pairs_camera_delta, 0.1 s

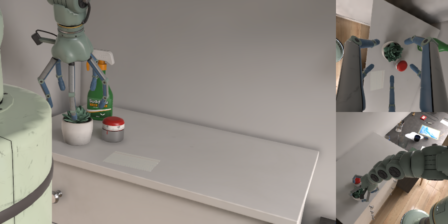R -238 -32 1084, -8 77 63, 91 -20 36, 120, tips 0 -66 192, 63 -20 192, 39 53 192, -39 54 192, -63 -20 192. Camera 431, 8 -95 -29

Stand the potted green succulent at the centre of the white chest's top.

position x=-5 y=+0 z=+14 rotation rx=+0.9 ry=+0.4 rz=-1.2 grip=+1 thumb thumb_x=+0 thumb_y=+0 thumb_z=+0 index index_x=+0 index_y=+0 index_z=-1 middle middle_x=+0 middle_y=+0 middle_z=-1 ring ring_x=+0 ring_y=+0 ring_z=-1 little little_x=+0 little_y=+0 little_z=-1
